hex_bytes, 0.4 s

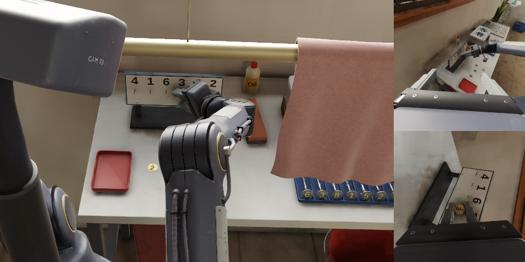R 1 810 945, -55 41 73, -43 -88 18, 24. L -269 582 824, 72 57 41, 51 -2 -86, 110. Camera 918, 4 70 72, 100 -5 0

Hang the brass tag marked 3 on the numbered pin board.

7E77FB824800800800A9A800800800800800800000
